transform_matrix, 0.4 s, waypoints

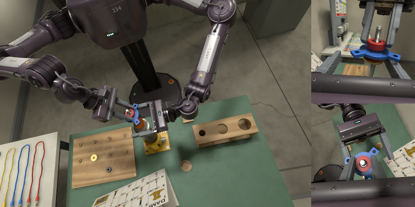R 543 -33 1179, 21 54 -82, 93 -36 0, 32. L 563 -36 1133, -10 -99 -3, -100 10 0, 95. Base. Camera 820 118 1745, -44 -8 -89, 25 94 -21
right matrix: 0.289 0.935 0.206 0.543 0.764 -0.355 0.539 -0.033 0.577 0.002 -0.817 1.179; gripper: 0.032
left matrix: -0.002 -0.995 -0.098 0.563 -0.035 0.098 -0.995 -0.036 0.999 0.001 -0.035 1.133; gripper: 0.095
base: 0.000 0.000 0.000

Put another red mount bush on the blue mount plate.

right matrix: 0.290 0.935 0.205 0.542 0.764 -0.355 0.538 -0.033 0.576 0.001 -0.817 1.177; gripper: 0.047
left matrix: -0.002 -0.995 -0.098 0.563 -0.034 0.098 -0.995 -0.036 0.999 0.001 -0.034 1.133
